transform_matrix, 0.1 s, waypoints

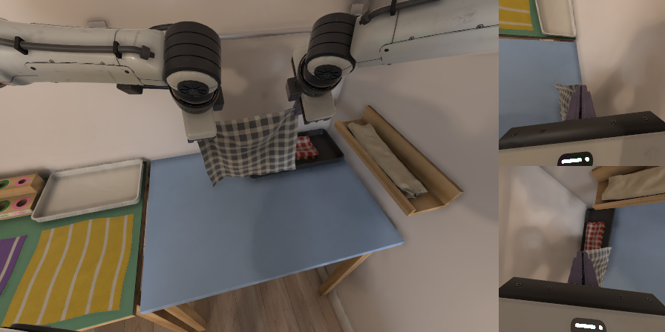R 627 -45 285, 64 3 -77, -73 -30 -61, 2. L 532 188 284, 54 30 -79, 73 30 62, 2. Base. Head 8 48. Camera 148 11 593, 66 9 -74, 14 -99 0
right matrix: 0.248 -0.731 0.636 0.627 -0.955 -0.295 0.032 -0.045 0.164 -0.615 -0.771 0.285; gripper: 0.002
left matrix: -0.419 0.730 0.539 0.532 0.906 0.295 0.304 0.188 0.063 0.616 -0.785 0.284; gripper: 0.002
base: 0.000 0.000 0.000
head: 0.140 0.839

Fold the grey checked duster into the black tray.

right matrix: 0.250 -0.736 0.629 0.626 -0.955 -0.293 0.037 -0.044 0.157 -0.610 -0.776 0.285; gripper: 0.000
left matrix: -0.408 0.736 0.541 0.532 0.910 0.282 0.303 0.188 0.070 0.616 -0.785 0.285; gripper: 0.000
head: 0.137 0.833
